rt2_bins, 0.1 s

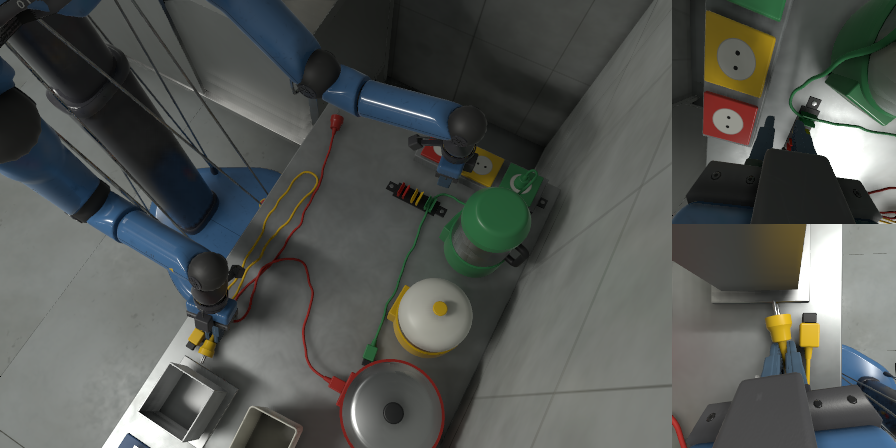R 356 -311 20, 8 -42 -90, -98 -18 0, 10. L 635 253 83, 0 0 -100, 15 -99 0, 28. Base. Camera 701 -285 1174, -20 27 -94, 86 51 -4

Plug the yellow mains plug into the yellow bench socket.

0 128 128 136 128 128 128 234 128 128 128 128 128 128 180 128 128 128
